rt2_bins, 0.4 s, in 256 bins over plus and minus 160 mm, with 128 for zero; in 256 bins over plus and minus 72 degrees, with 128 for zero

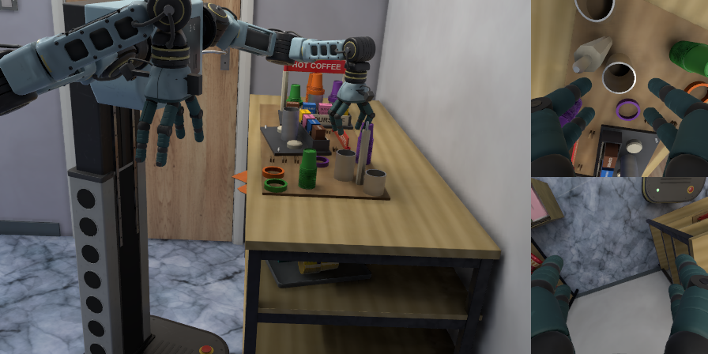R 318 -411 308, 0 0 -100, 0 100 0, 112, tips 19 -66 131, 19 66 131, -19 66 131, -19 -66 131. L 485 306 164, 0 0 -100, -76 -65 0, 57, tips 19 37 131, 19 -36 131, -19 -36 131, -19 36 131. Base. Camera 750 -1176 619, -30 87 -39, 94 35 6

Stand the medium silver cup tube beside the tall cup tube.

0 128 128 128 128 128 128 0 128 128 128 128 128 128 128 128 128 128 128 128 128 128 86 128 128 128 124 128 128 128 128 128 128 128 128 128 128 128 128 128 128 128
